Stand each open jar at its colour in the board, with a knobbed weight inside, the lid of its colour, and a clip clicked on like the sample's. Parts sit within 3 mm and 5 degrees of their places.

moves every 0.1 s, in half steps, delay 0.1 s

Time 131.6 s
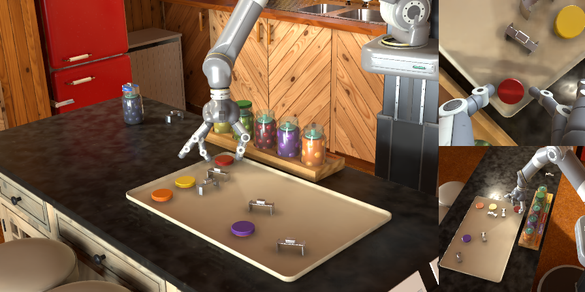C522 R493696708500598483400501503068t500453676i530625657m500544678r470621660e551548729

R503504501t500505500m500495500
Rt500505500
Rm500496500
Rt500505500m500496500
Rt500505500m500496500
Rt500505500m500496500
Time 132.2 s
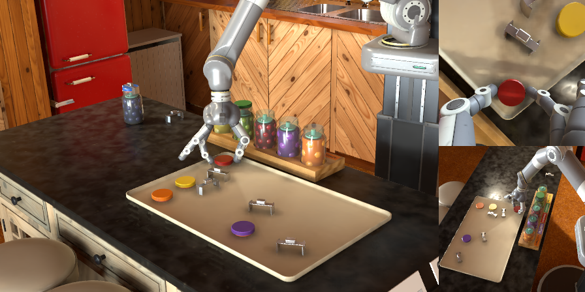C522 R493697708500598483400500503057t500459676i530625657m500538678r470621660e551549729

Rt500502500m500497500
Rt500507499i500496504m500489498r500501499
Rt500512498i500493506m500481496r500497502
R500502500t500514497i500493506m500479495r500493505
R498490501t500516496i500492506m500480495r500493505
R498472501i500492506r500495503
R501444502t500515497i500492506m500480495r500499501
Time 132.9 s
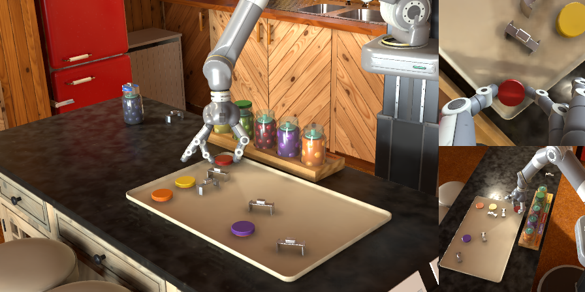C522 R493696708500598483400500503052t500460676i530617663m500536677r470610669e551549729

R504420502i500492505r500501499
R509408504500496500500i500492505
R512406505500490500500i500492505
R518410508501482497500i500492505r500503498
R523416512501476497500
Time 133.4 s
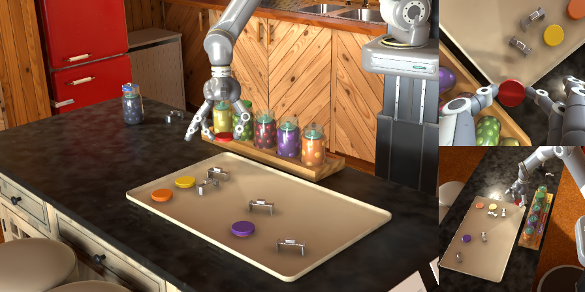C522 R495675709499598482400499499052t500461676i530606671m500536677r470604673e561534730

R533432516500476500500
R540446520500478500500
R547462524501482497500
R550474526501482497500
R562488530501478497500
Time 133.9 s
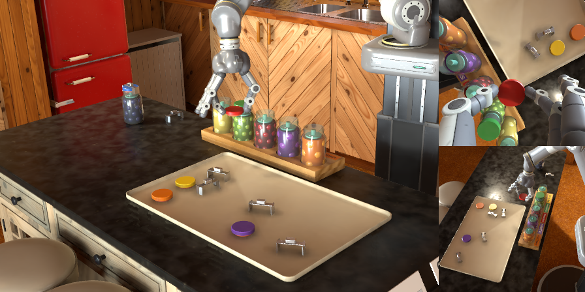C522 R504658714503599483402499479052t500461676i530600675m500536677r470604673e573522735

R575496537499476498500
R579500539500478500500
R571502537502484499500
R549508524501492497500
R525514511
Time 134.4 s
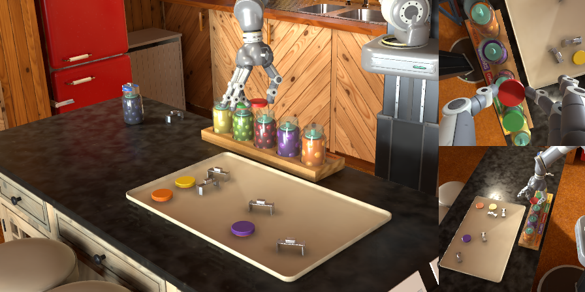C522 R524656723506599484408499460052t500461676i530600675m500536677r470605673e584514741

R508510505
hold
hold
hold
hold
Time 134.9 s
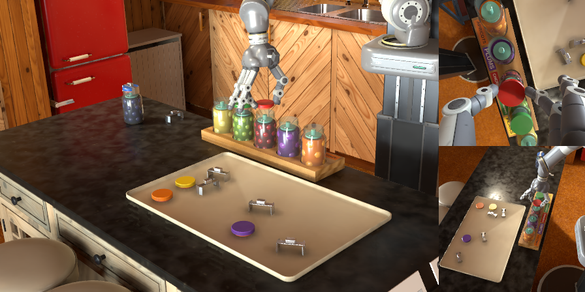C522 R527658725507598484409500460052t500461676i530600675m500536677r470605672e584514742

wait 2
R502506499
R503512498
R503518498
R502518499
R500518500
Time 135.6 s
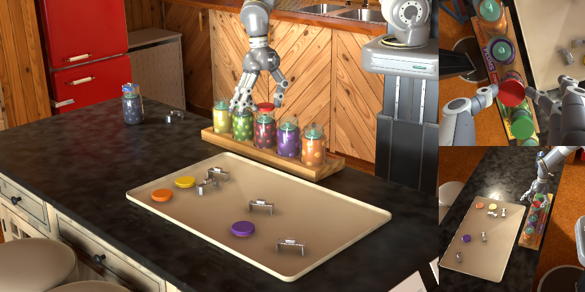C522 R527661725507598484409500460052t500461676i530600675m500536677r470605672e583515741

R498514501
R500508500
hold
hold
hold
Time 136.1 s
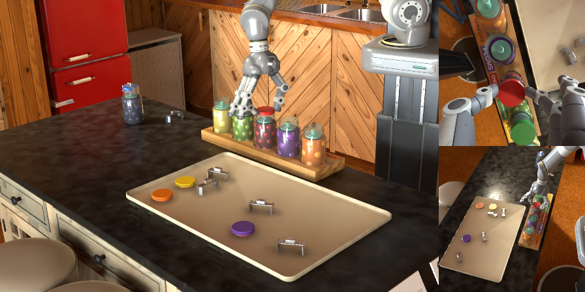C522 R527664725507598484409500460052t500461676i530600675m500536677r470605672e580516741

R500500500t500507499m500490498r500502499
Rt500500499m500499500r500501500
Rt500498500m500501500
R500496500t500497500m500502500
R500482500t500497500m500503500
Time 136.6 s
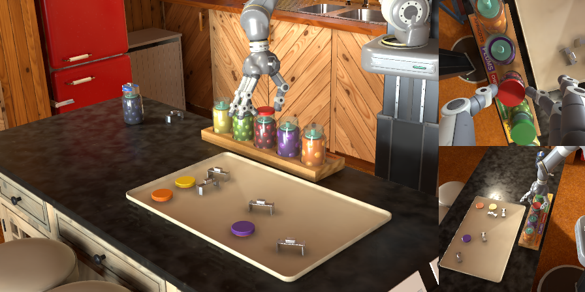C522 R527664725507598484409500460056t500459676i530600675m500538678r470605672e580516741

R500468496t500492500i500507496m500509500r500506496
R497462479t500488500i500514491m500513500r500512491
R492466456500502500500t500490500i500514491r500510493
R485480428500508500500i500513491r500514489
R481494405500514500500i500513490
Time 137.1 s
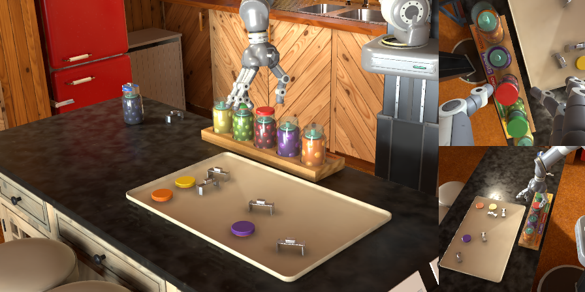C522 R526656718507598484408500461078t500448676i530612667m500550678r470611668e585513739

R479504394500520500500i500510492r500508493
R480508391500526500500i500507494r500505496
R481510393500530500500r500505496
R482512395498532501500i500502498r500504497
R481512393498532501500r500505496
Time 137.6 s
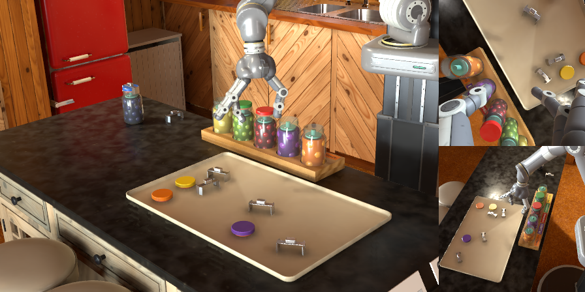C522 R520657689504599484401501484081t500447676i530624658m500551678r470620662e582517725

R479510394498532501500r500504496
R479510394499532503500r500504496
R481510393501532502500r500504496
R481510393500532500500r500503497
R481512393498532501500
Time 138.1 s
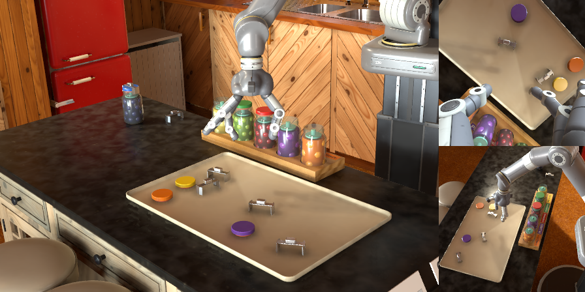C522 R514660659499599484401501515081t500447676i530625657m500551678r470621660e580525707

R480512396499532503500
R482514395499532503500r500503497
R481518393499532503500
R480522396498532501500r500503497
R479528398498530501500r500503497
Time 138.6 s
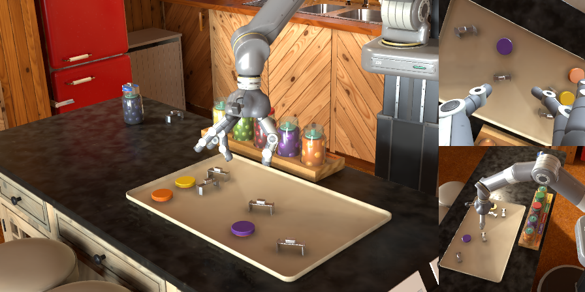C522 R509664630493599485410501545081t500447676i530625657m500551678r470619662e581538687

R479536403499526503500r500503497
R483544412499518503500r500506494
R487550427499512503500
R488556449
R492558467498502501500
